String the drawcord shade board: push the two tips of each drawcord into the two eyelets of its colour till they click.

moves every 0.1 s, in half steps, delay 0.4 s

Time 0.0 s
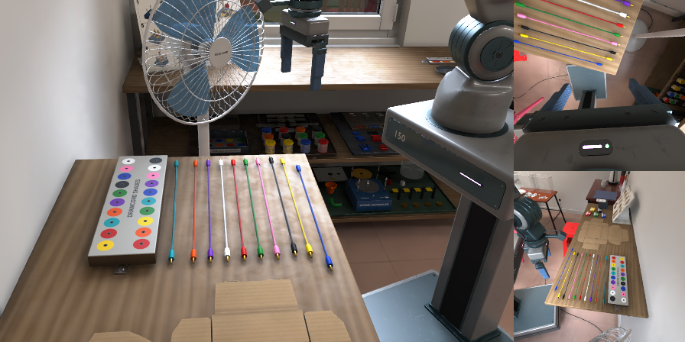C530 R525580488500600500457500590110e593465485

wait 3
R500498500e507506500
Re510512501
Re512516500
Re513516499
Re514520501
Re516522500
Re519526500
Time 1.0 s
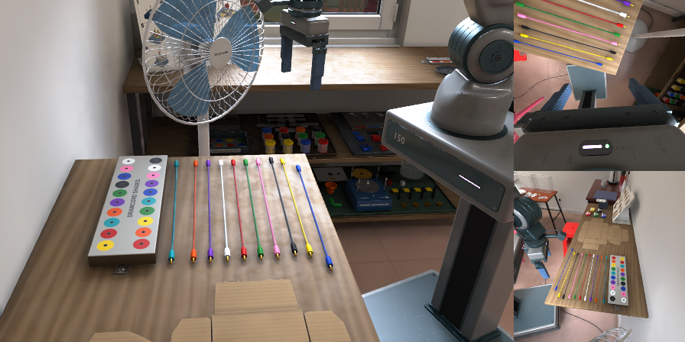C530 R525580488501600500457500590110e594467485

Re521530499
Re521532499
R500498500e522534501
Re522536501
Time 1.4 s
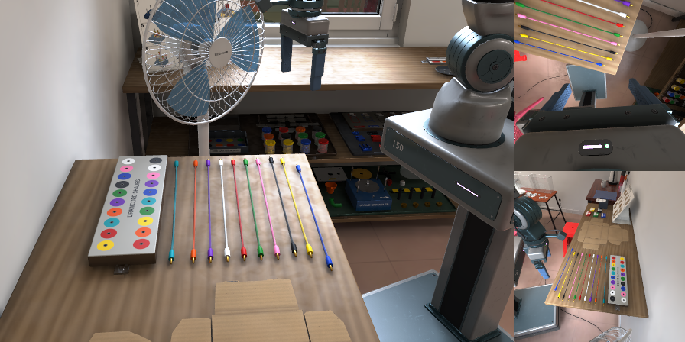C530 R525580488500600500457500590110e597470485

Re521540499
Re521542499
Re519542500
Re519542500
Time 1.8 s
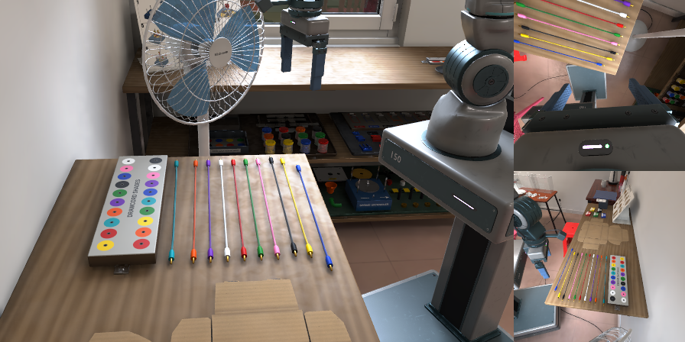C530 R525580488501600500457500590110e601477485

Re516542500
Re516542500
Re514542501
Re514542501
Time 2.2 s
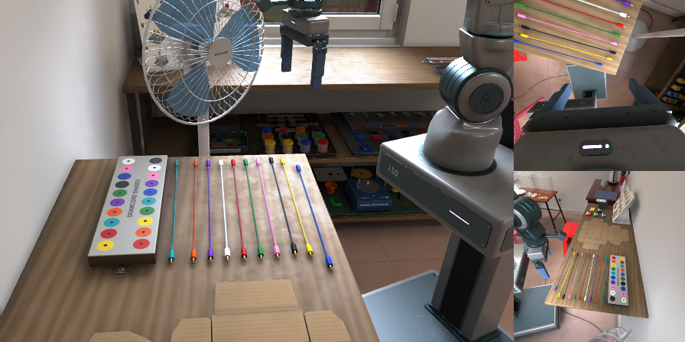C530 R525580488500600500457500590110e606485485

Re512542500
Re512542500
R500500500e509542499
Re509542499
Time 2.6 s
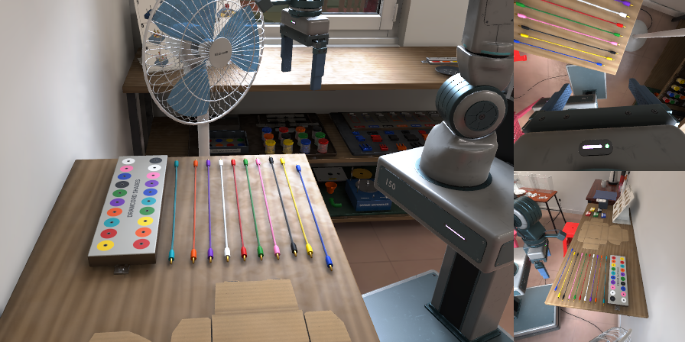C530 R525580488500600500457500590110e609494485

Re507542500
Re507542500
Re504542500
Re504542500
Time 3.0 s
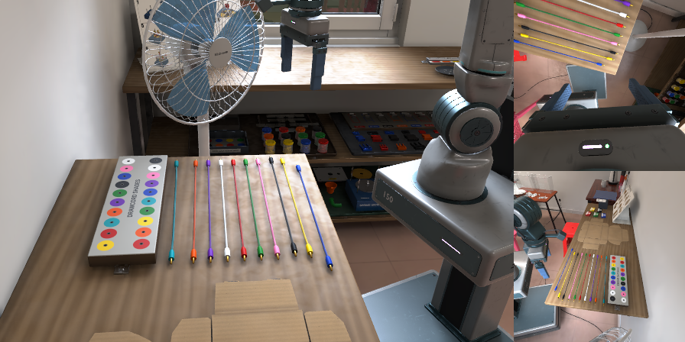C530 R525580488500600500457500590110e611503485

Re503542501
Re503542501
Re502536499
Re500530500
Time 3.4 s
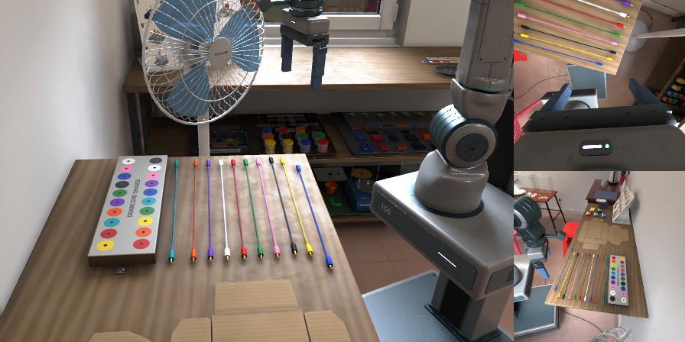C530 R525580488500600500457500590110e613512485

R500502500e500522500
Re500518500
Re500516500
hold
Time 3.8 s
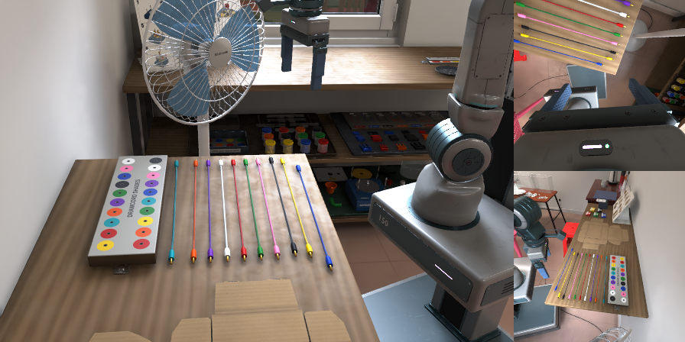C530 R525579488500600500457500590110e613520485

hold
hold
hold
R494502490498508497460
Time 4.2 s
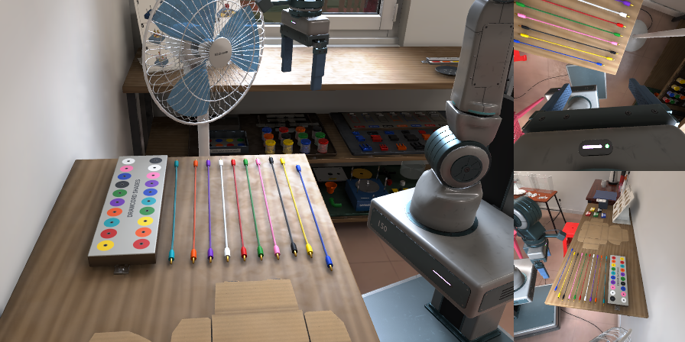C530 R525580488500600500457500590110e613524485

R483502475496516493460
R463502455493528488460
R450502437490542480460
R435502416486556473463
R423504401484566470500
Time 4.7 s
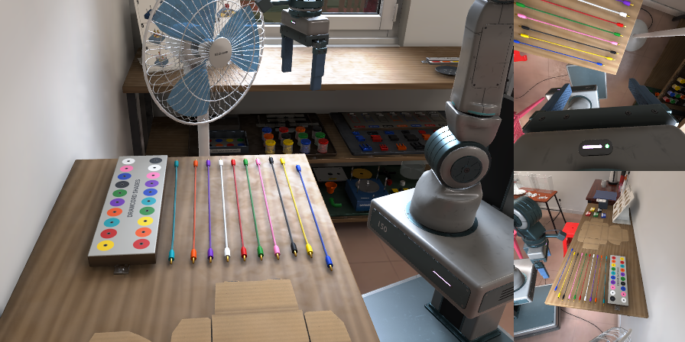C530 R525580487501600499459501591096e612525485

R417506391481572469500
R414510386480576468500
R414522382479578466500
R413536380479580466500
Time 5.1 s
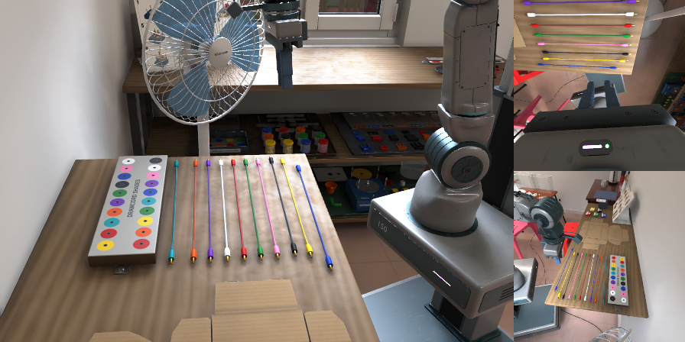C530 R515580475513599491487511599019e595526484

R414552382479580466500
R416562385479578466500
R418570388480576468500
R422574395482572471500
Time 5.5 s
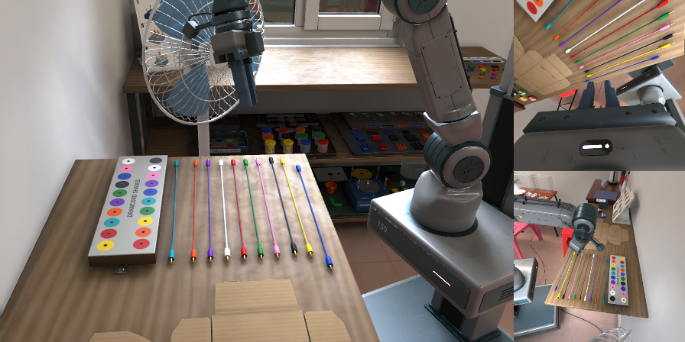C530 R497582452524592468542520588019e570535480

R433576410484562474500
R446576427487550480500
R464574452490536487500
R478570471494522494500
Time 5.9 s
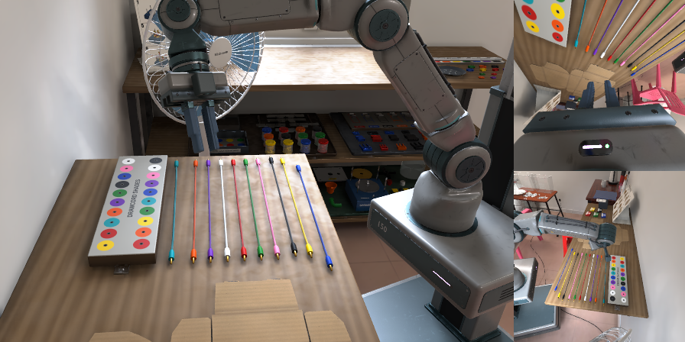C530 R480594428521580443586513550019e555546475

R489562490
R496554498500504500500
R498538501
R500524500
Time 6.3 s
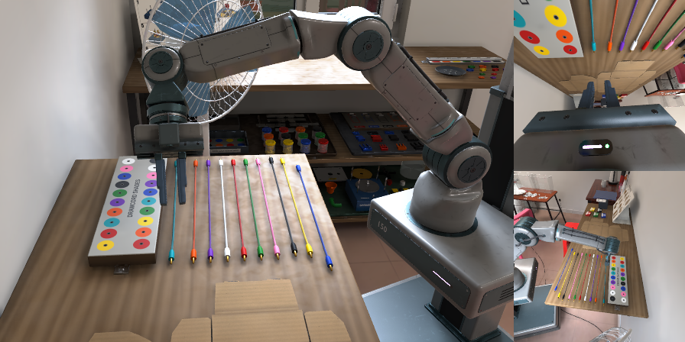C530 R469610413511571431599500516019e548553470

R500512500
hold
hold
hold
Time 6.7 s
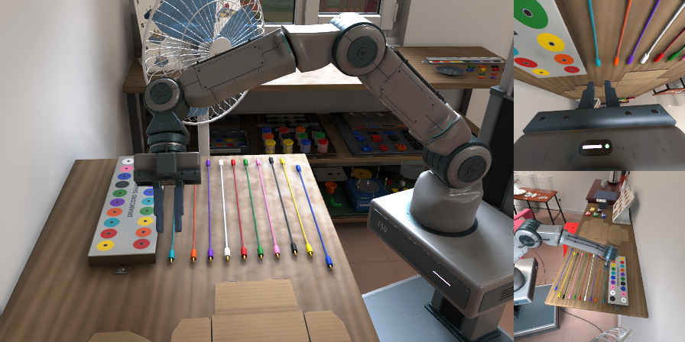C530 R467621411508571430599499511019e546555469

R501506502500498500496
R501512502
R499520503
R498526501
R498530501
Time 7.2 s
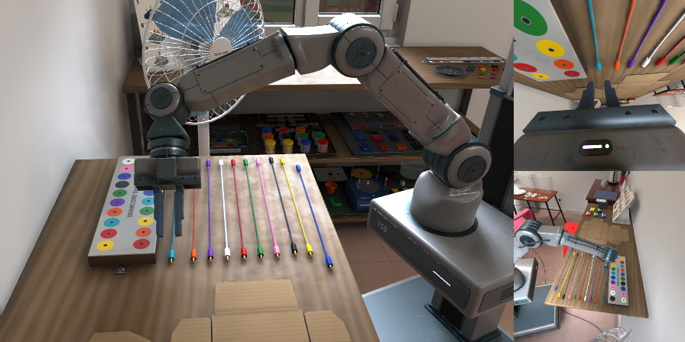C530 R467623411508571430599500511019e545556469

R500528500
R500522500
R500516500
R501510502
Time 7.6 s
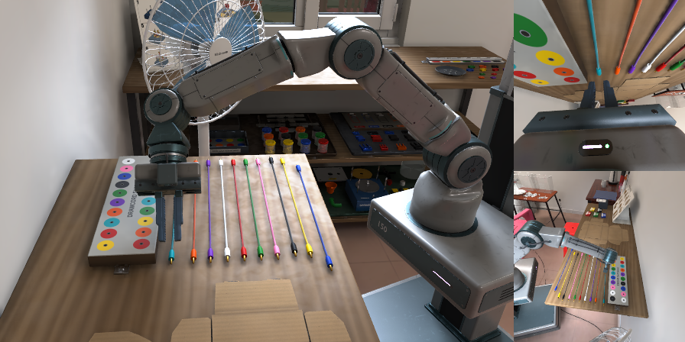C530 R467626412508571430599500511015e544557469

R504506502
R503510501
R502514499
hold
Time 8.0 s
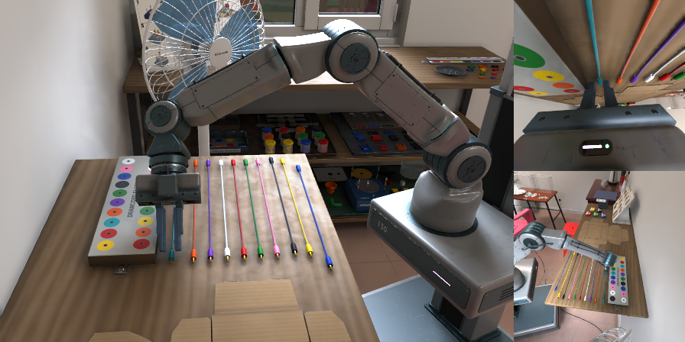C530 R467631412508571430599500511015e543558469

hold
R500510500503500501485
hold
hold
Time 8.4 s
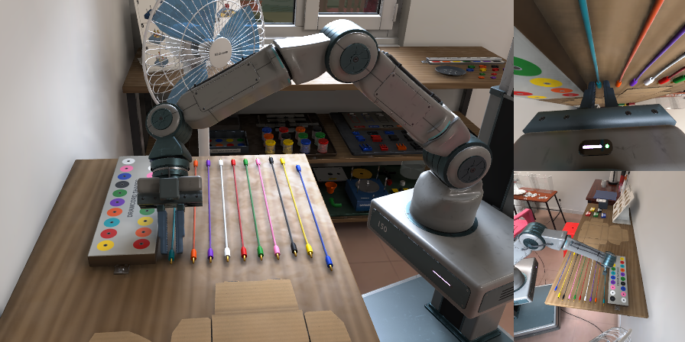C530 R468632412508570430599500511015e543558469

R497510499500500500500
hold
hold
R497504499
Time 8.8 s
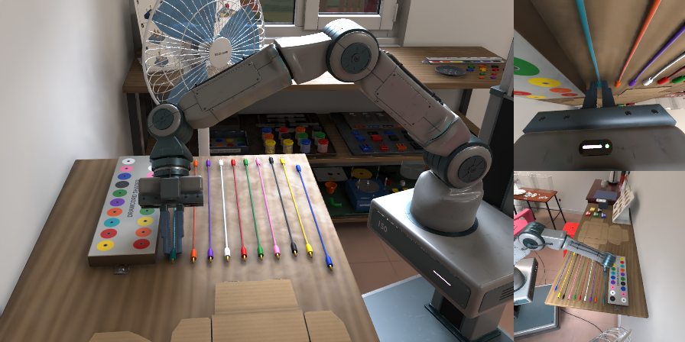C530 R468632412508571430599500512009e543558469

R497498499
R499484498
R500470500
R499458503505496504500
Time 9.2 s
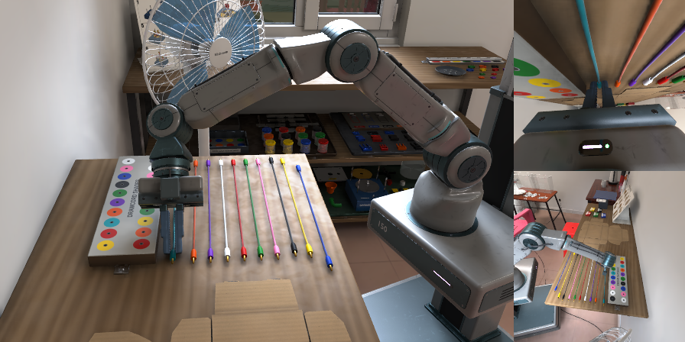C530 R468632412509570429599500512009e543558470

R496456509508492509500
R492452517517482520500
R485452530524470532500
R480452540537458545500
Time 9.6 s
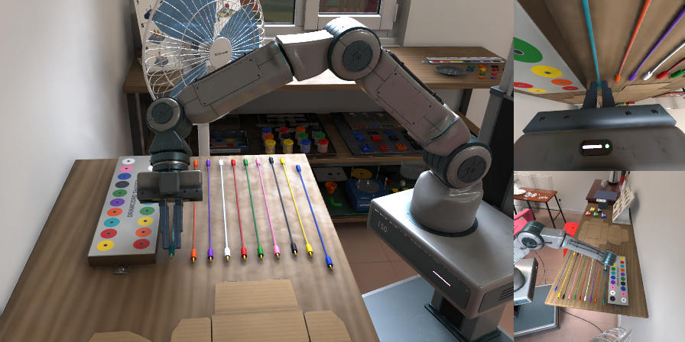C530 R468629412508571430599500512009e544557469

R476456550545450555500
R474462553549446561500
R473468556551442565500
R474480558552442566500
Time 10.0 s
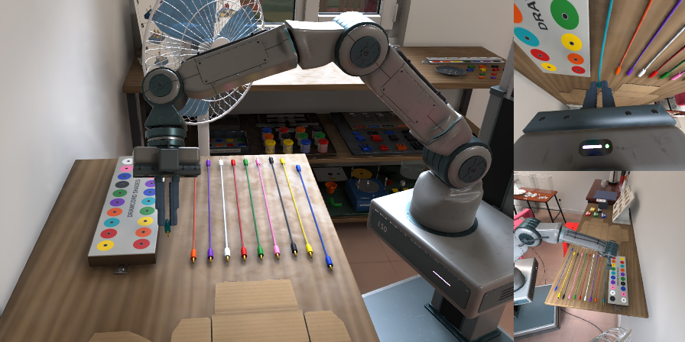C530 R465619417505581442595514529009e547555468

R474490558552442566500
R474496558551442565500
R476498557550444563500
R480506552547450558500
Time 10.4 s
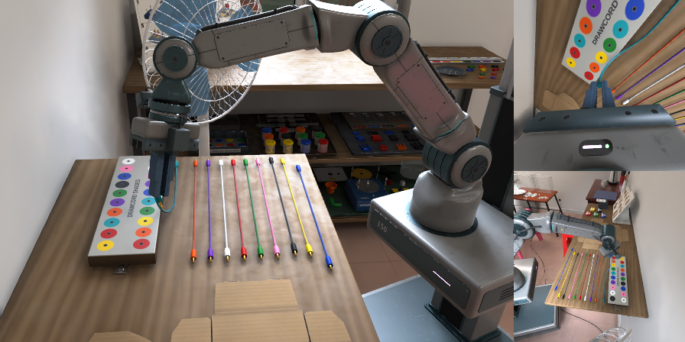C530 R460611428483594472563533570009e554549465

R483514545540456550500
R487520532530468538500
R490524522520478525500
R495528510510488513500
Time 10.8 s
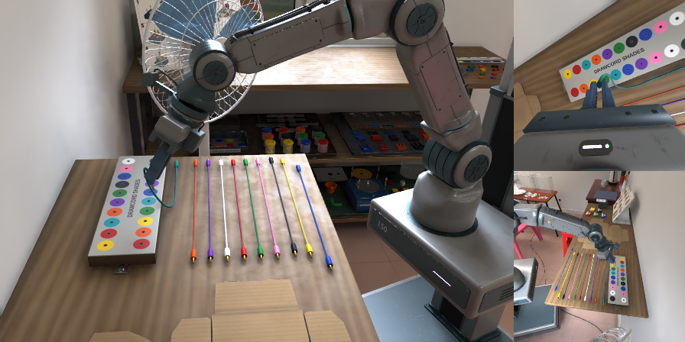C530 R455611440448585491515519597009e567539465

R499528505
R501522502
R500516500
hold
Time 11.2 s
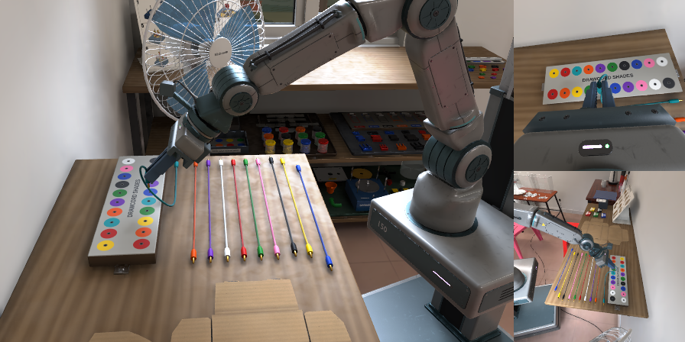C530 R453615446431572493491500600009e572536466

R500506500
hold
hold
hold
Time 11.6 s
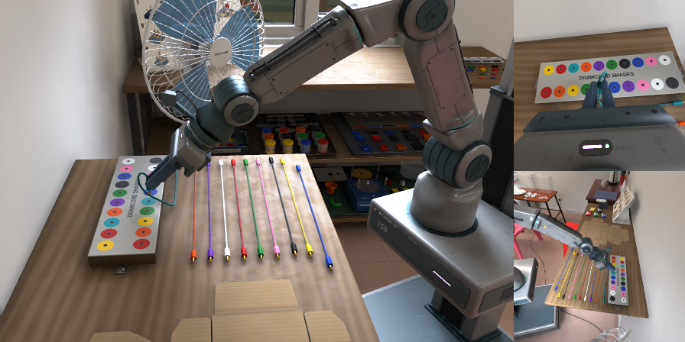C530 R452619446430571493490500600009e571537465

R500504500
R497508499503500501500
R496512500
R497510499
R499508503
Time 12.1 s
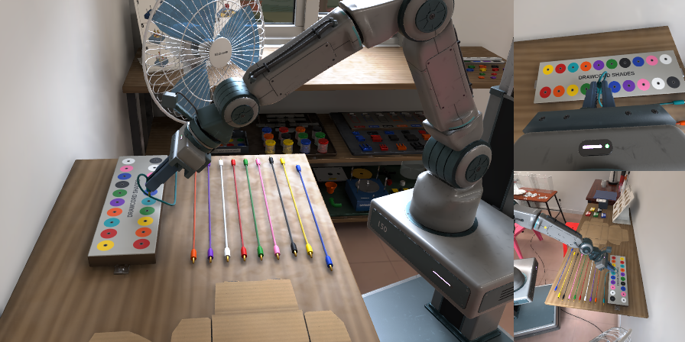C530 R453619446430571493491500600009e570537465

R500508500
R500510500
R500510500
R500512500
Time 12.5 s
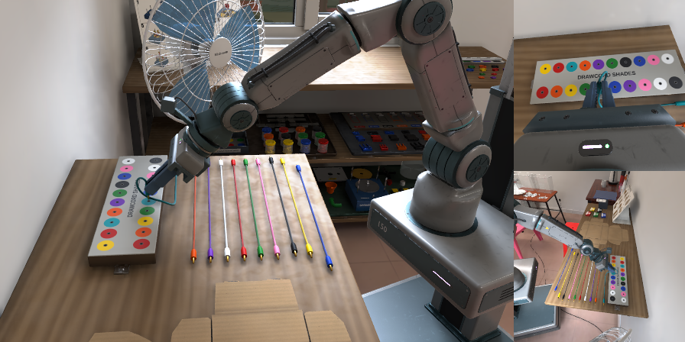C530 R452622446430571494491499600009e569538464

R500514500
R500514500
hold
hold
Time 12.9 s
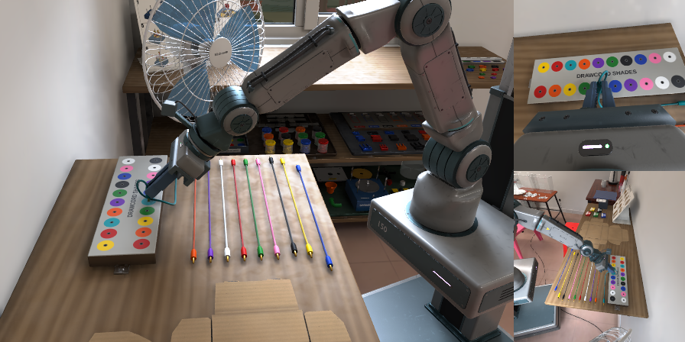C530 R452623446430571494491499600009e569539463

R500514500502500496500
R500520500501500495500
R500524500
R500528500501500495500
R500528500
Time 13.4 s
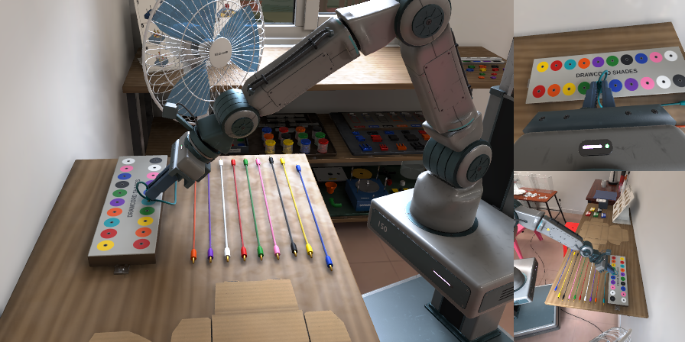C530 R452624446429571494491499600009e569539463

R500528500
hold
R503524501
R501516502501500495500
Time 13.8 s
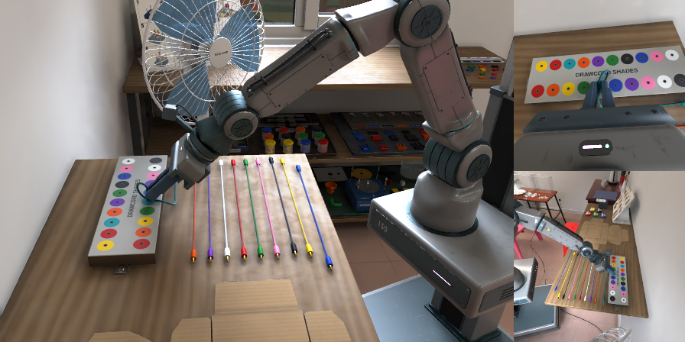C530 R452625446429571494491499600009e568539463

R501508502501500497500
R501502502
R501498502
hold
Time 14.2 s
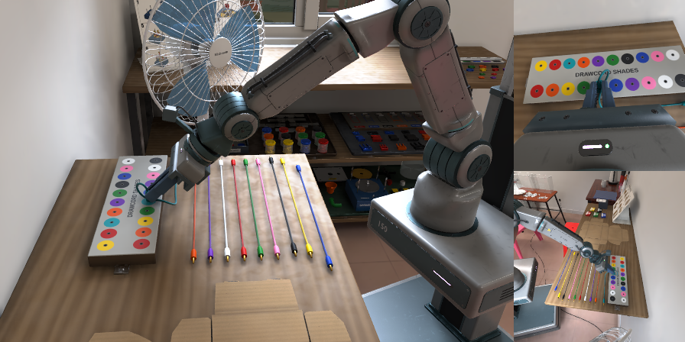C530 R452626446429570494491499600009e568540462

R501498502500500500500
hold
hold
R500498500500500500510
